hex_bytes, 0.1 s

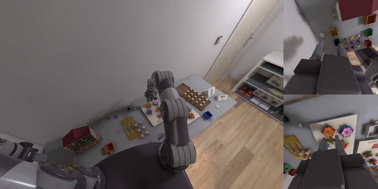R 76 756 562, -1 100 -1, 86 1 51, 29. L -501 573 78, 0 100 0, 100 0 2, 48. Base. Head -17 50. Camera 866, 0 77 64, 100 0 0

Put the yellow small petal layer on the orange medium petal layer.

7FD7F67FB800800800B757F77F78038008008007D3800800800800800
